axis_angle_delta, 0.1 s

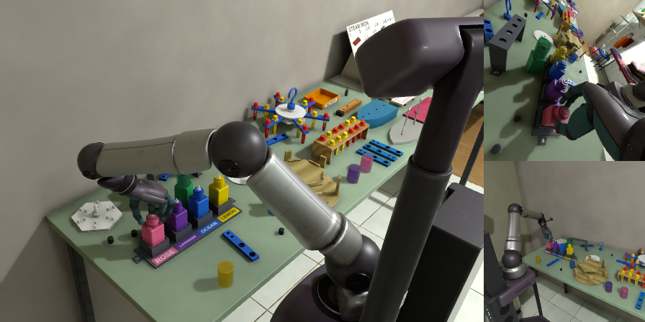R 535 146 110, 0 0 -100, -37 -93 0, 38, tips 15 20 124, 24 73 126, 6 73 125, -10 42 58, -22 41 52. Base. Camera -188 667 880, 53 -63 -56, -74 -67 5

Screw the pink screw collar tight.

position: -0.1 0.0 0.0; rotation: 0.00 0.00 1.00 17.5; thumb: 0.0 0.0 0.0; index: 0.0 0.0 0.0; middle: 0.0 0.0 0.0; ring: 0.0 -0.3 0.4; little: 0.1 -0.2 0.4
base: 0.0 0.0 0.0
